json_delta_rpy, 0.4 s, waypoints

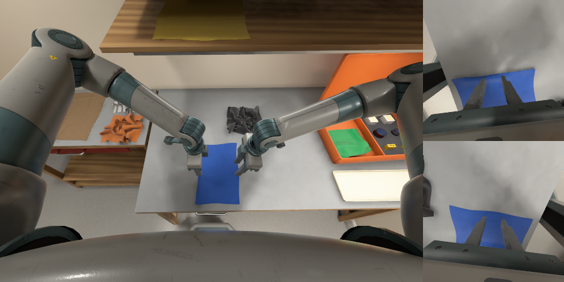R 416 -111 853, 0 21 -98, -100 1 0, 44. L 418 52 852, 0 -3 -100, 100 0 0, 44. Base. Head 0 58. Camera 125 -1 1534, 53 0 -85, 0 -100 0

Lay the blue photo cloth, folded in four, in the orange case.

{"right": {"position": {"x": 3.3, "y": 0.9, "z": -37.7}, "rotation": {"roll": 5.6, "pitch": -0.2, "yaw": 2.1}, "grip": 0.33}, "left": {"position": {"x": -1.1, "y": 0.2, "z": -39.8}, "rotation": {"roll": -1.0, "pitch": 0.0, "yaw": 1.6}, "grip": 0.33}, "base": {"forward": 0.0, "left": 0.1, "turn_left": 0.0}, "head": {"pan": -0.2, "tilt": 0.0}}
